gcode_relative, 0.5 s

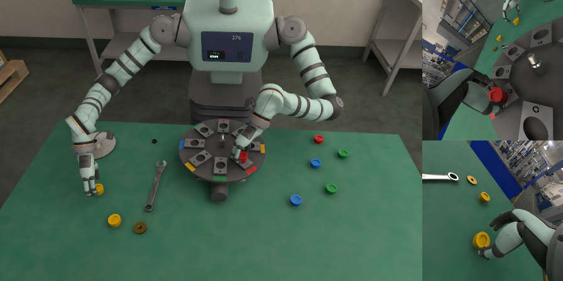R 585 -401 44, 0 0 -100, 98 18 0, 51, tips 12 7 104, 18 71 105, 3 71 105. L 494 66 118, 0 0 -100, -77 64 0, 29, tips 12 -18 104, 18 -59 105, 3 -59 105. Base. Camera 1142 18 822, -71 -6 -70, -7 100 -1

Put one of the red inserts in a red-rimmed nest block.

T1 G91 G1 X0.0 Y0.0 Z0.0 A0.0 B0.0 C0.0 S51.3
T2 G91 G1 X-0.1 Y0.2 Z-10.3 A0.0 B0.0 C0.0 S13.6
